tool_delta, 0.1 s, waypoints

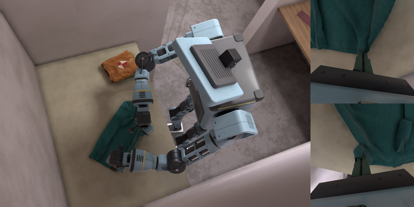R 103 1587 436, 9 99 -6, -69 11 71, 3. L -50 1623 223, 0 100 -8, 87 -4 -49, 3. Base. Camera 1670, 10 93 36, 99 -11 0

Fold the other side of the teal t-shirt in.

R509523487499500501498 L499489495498497499498 B500500500
